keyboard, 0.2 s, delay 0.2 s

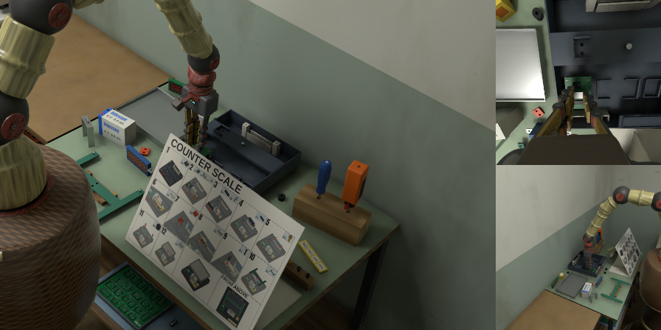R -44 1296 1557, -4 100 -2, 75 1 -66, 19. Base. Camera 1367, 5 66 75, 100 -8 0

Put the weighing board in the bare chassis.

> s1 z15
